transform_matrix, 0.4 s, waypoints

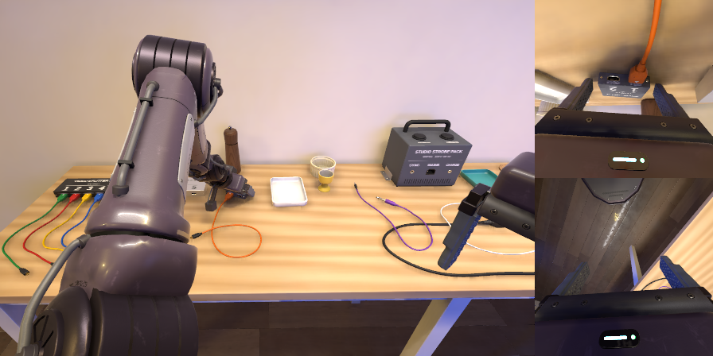R 372 53 1160, 0 0 -100, 0 100 0, 110. L 454 707 859, 55 33 -76, -51 86 0, 94. Camera 107 75 1386, 49 67 -56, 80 -60 0
right matrix: -1.000 0.000 -0.002 0.372 0.000 1.000 -0.002 0.053 0.002 -0.002 -1.000 1.160; gripper: 0.110
left matrix: -0.659 -0.509 0.554 0.454 -0.388 0.861 0.329 0.707 -0.645 0.002 -0.764 0.859; gripper: 0.094

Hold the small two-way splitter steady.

right matrix: -1.000 0.000 -0.001 0.372 0.000 1.000 -0.001 0.054 0.001 -0.001 -1.000 1.160
left matrix: -0.659 -0.509 0.553 0.454 -0.389 0.861 0.328 0.707 -0.643 0.001 -0.766 0.859; gripper: 0.030
